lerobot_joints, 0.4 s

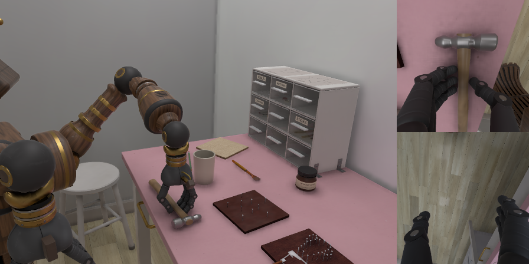R joints 112 -21 5 9 -115 -67, 666 15 134, 0 0 -100, 0 100 0, 126, tips 0 -75 145, 23 74 147, 0 74 147, -23 74 147. L joints -8 136 106 -47 71 -93, 464 440 18, 0 0 -100, -25 -97 0, 23, tips 0 22 145, 23 -20 147, 0 -18 147, -23 -18 146. Torso joints 413. Camera 1153 -85 584, -70 62 -35, 66 75 1
{"right_j1.pos": 112.2, "right_j2.pos": -21.0, "right_j3.pos": 4.6, "right_j4.pos": 8.6, "right_j5.pos": -115.3, "right_j6.pos": -66.8, "right_grip.pos": 100, "right_thumb_x.pos": 0.0, "right_thumb_y.pos": -75.3, "right_thumb_z.pos": 145.1, "right_index_x.pos": 23.0, "right_index_y.pos": 73.6, "right_index_z.pos": 146.7, "right_middle_x.pos": 0.0, "right_middle_y.pos": 73.6, "right_middle_z.pos": 146.7, "right_ring_x.pos": -23.0, "right_ring_y.pos": 73.6, "right_ring_z.pos": 146.7, "left_j1.pos": -7.9, "left_j2.pos": 135.9, "left_j3.pos": 106.3, "left_j4.pos": -46.8, "left_j5.pos": 70.5, "left_j6.pos": -92.8, "left_grip.pos": 18, "left_thumb_x.pos": 0.0, "left_thumb_y.pos": 22.1, "left_thumb_z.pos": 145.3, "left_index_x.pos": 23.0, "left_index_y.pos": -19.8, "left_index_z.pos": 147.1, "left_middle_x.pos": 0.0, "left_middle_y.pos": -18.3, "left_middle_z.pos": 146.7, "left_ring_x.pos": -23.0, "left_ring_y.pos": -18.1, "left_ring_z.pos": 146.4, "t1.pos": 412.7}

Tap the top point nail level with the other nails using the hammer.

{"right_j1.pos": 112.1, "right_j2.pos": -21.0, "right_j3.pos": 4.9, "right_j4.pos": 8.6, "right_j5.pos": -115.4, "right_j6.pos": -66.7, "right_grip.pos": 100, "right_thumb_x.pos": 0.0, "right_thumb_y.pos": -75.3, "right_thumb_z.pos": 145.1, "right_index_x.pos": 23.0, "right_index_y.pos": 73.6, "right_index_z.pos": 146.8, "right_middle_x.pos": 0.0, "right_middle_y.pos": 73.6, "right_middle_z.pos": 146.8, "right_ring_x.pos": -23.0, "right_ring_y.pos": 73.6, "right_ring_z.pos": 146.8, "left_j1.pos": -7.9, "left_j2.pos": 135.9, "left_j3.pos": 106.5, "left_j4.pos": -46.8, "left_j5.pos": 70.4, "left_j6.pos": -92.7, "left_grip.pos": 11, "left_thumb_x.pos": 0.0, "left_thumb_y.pos": 16.6, "left_thumb_z.pos": 145.3, "left_index_x.pos": 23.0, "left_index_y.pos": -17.1, "left_index_z.pos": 147.0, "left_middle_x.pos": 0.0, "left_middle_y.pos": -14.1, "left_middle_z.pos": 146.6, "left_ring_x.pos": -23.0, "left_ring_y.pos": -14.4, "left_ring_z.pos": 146.3, "t1.pos": 412.7}
